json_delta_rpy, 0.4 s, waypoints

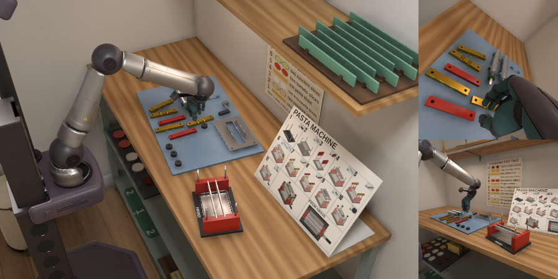R 565 80 92, -1 0 -100, 20 98 0, 15, tips 15 32 124, 21 61 125, 4 62 125, -12 62 121, -28 64 109. Base. Camera -47 -1334 1290, 33 68 -65, 90 -44 -1

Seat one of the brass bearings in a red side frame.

{"arm": {"position": {"x": 22.6, "y": 42.8, "z": -36.9}, "rotation": {"roll": 0.4, "pitch": -0.1, "yaw": 10.6}, "thumb": {"thumb_x": -0.1, "thumb_y": -0.1, "thumb_z": -0.1}, "index": {"index_x": -0.3, "index_y": 0.0, "index_z": -0.1}, "middle": {"middle_x": 0.0, "middle_y": -0.8, "middle_z": 0.1}, "little": {"little_x": 0.0, "little_y": -0.3, "little_z": 0.0}}}
